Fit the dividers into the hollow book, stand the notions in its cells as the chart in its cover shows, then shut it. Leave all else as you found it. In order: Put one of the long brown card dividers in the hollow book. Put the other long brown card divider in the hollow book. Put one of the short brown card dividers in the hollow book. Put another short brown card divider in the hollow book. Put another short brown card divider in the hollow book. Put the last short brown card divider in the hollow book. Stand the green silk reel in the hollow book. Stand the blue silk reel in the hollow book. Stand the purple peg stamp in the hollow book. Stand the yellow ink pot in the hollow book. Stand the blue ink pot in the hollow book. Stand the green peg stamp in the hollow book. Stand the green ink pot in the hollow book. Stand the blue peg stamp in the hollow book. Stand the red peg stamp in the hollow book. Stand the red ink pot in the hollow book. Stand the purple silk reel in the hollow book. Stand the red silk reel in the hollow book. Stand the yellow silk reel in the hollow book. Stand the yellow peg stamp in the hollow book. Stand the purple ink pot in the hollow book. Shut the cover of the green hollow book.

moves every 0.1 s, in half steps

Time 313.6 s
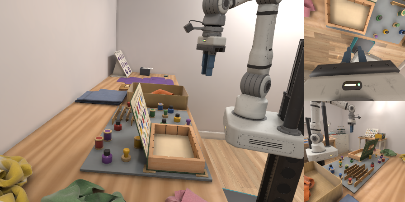C516 R551529438500600499469501595017e623444494

R431552568500466500500
R429552566500466500500
R429552568502466502500
R431552568502466502500
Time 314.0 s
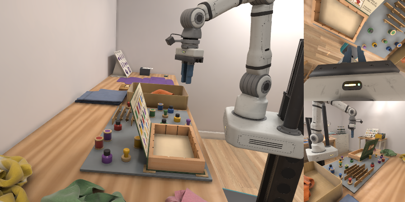C516 R536540453500600499446501584017e614446492

R431554568500466500500
R429554566500466500500
R429554568500466502500
R431554566502466502500
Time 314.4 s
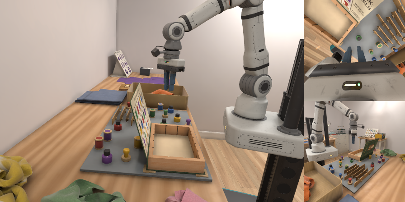C516 R521551467500600499427501568017e602449492

R431554566502466502500
R429554566500466500500
R431554566500466500500
R431554566500466502500
